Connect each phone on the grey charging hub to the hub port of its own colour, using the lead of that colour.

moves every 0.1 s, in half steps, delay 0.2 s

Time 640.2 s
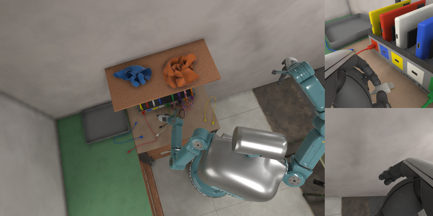C571 R629751375500600500538500592096t515488623i521606624m504606625e660741305 L466906374494586551599500511004t518466606i519440608m507455563e497860282

L496510537500478500500
L493506526500488500500
L496502515
L497500507500498500500
hold
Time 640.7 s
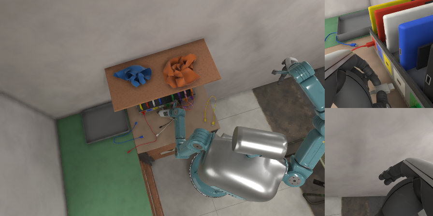C571 R629751375500600500538500592096t515488623i521606624m504606625e660741305 L465909383485586549595499530004t518466606i519440608m507455563e502864294

hold
L499500503509498506500
L499500503515496512500
L499500503514496510500
L498500504507496507500
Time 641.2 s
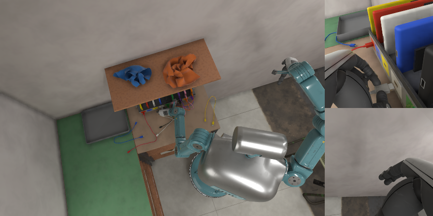C571 R629751375500600500538500592096t515488623i521606624m504606625e660741305 L464909384483585550595500532004t518466606i519440608m507455563e502865295

L497500507
L499500506
L499498506
L499500506
hold
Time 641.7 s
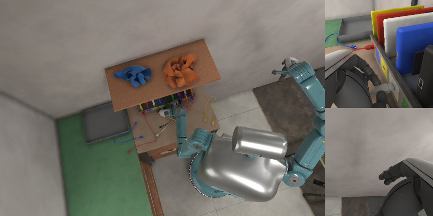C571 R629751375500600500538500592096t515488623i521606624m504606625e660741305 L464909385477580555594503534004t518466606i519440608m507455563e504865295

L498500504t501496498i500504498
Lt502495498i501505498
Lt502494498i501506498
L499500503t502493497i501507497m500500499
Lt502492497
